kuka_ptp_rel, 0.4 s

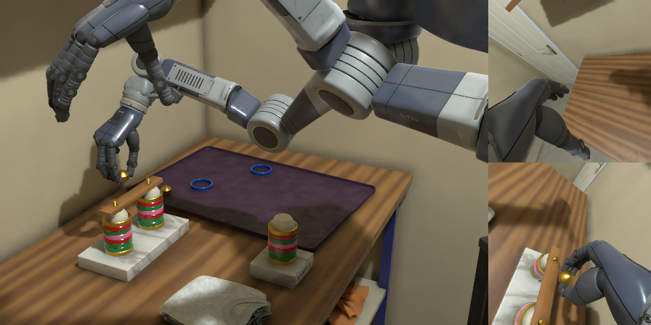R joints 66 56 -28 51 59 -93 -72, 470 -558 185, 0 0 -100, 85 53 0, 20, tips 16 29 124, 25 63 126, 6 64 125, -10 43 56, -22 42 51. L joints -65 95 44 75 -77 -98 -6, 513 -39 508, 0 0 -100, -100 0 0, 96, tips 15 12 123, 21 -106 124, 4 -106 125, -13 -107 122, -28 -104 102. Torso joints 709. Base. Camera 571 643 721, -27 -88 -40, -95 30 -1

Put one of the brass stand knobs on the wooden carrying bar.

R: PTP_REL {A1 -5.95, A2 4.33, A3 -0.70, A4 -7.96, A5 2.21, A6 -1.03, A7 -7.56}
R: GRIP(4.8)
L: PTP_REL {A1 -0.17, A2 -0.01, A3 -0.12, A4 0.14, A5 -0.08, A6 -0.08, A7 0.01}
